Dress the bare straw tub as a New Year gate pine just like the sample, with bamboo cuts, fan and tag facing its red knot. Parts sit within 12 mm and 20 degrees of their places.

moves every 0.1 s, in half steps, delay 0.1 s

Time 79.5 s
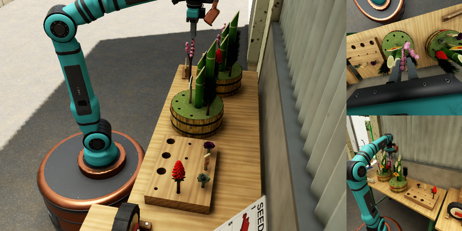C539 R526646563500600500510500600015

R545538512502470499500
R525522504
hold
hold
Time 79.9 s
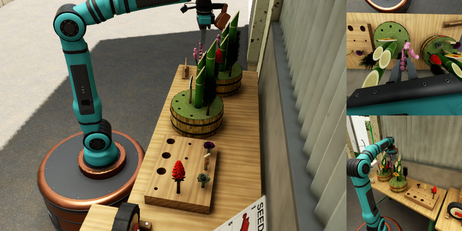C539 R534652565500600500493500600015

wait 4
R496496497
hold
hold
R496512497
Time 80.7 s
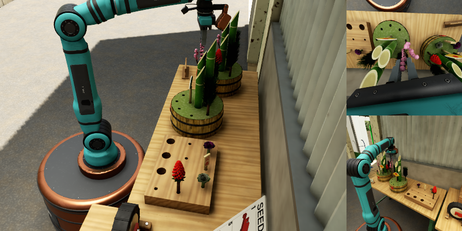C539 R534652565500600501493500600015

R496524497
R495536496
R494538497
R496538497
